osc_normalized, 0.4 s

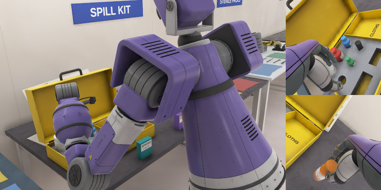R 431 -335 169, 1 -1 -100, 99 10 1, 26, tips 15 23 124, 24 65 126, 6 63 125, -10 43 56. L 485 145 161, 3 0 -100, -86 51 -2, 50, tips 15 -14 124, 24 -79 125, 6 -80 125, -10 -40 66. Base. Camera -368 647 649, 65 -68 -35, -73 -68 -4

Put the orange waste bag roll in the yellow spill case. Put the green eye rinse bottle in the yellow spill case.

[0.012, 0.522, 0.000, 0.004, 0.000, 0.186, 0.76, 0.000, 0.000, 0.000, 0.000, 0.000, 0.000, 0.000, 0.000, 0.000, 0.000, 0.000, 0.000, -0.195, 0.420, 0.083, 0.005, 0.013, 0.039, -0.03, 0.000, 0.000, 0.000, 0.000, 0.000, 0.000, 0.000, 0.000, 0.000, 0.000, 0.000, 0.000, 0.000, 0.000, 0.000]
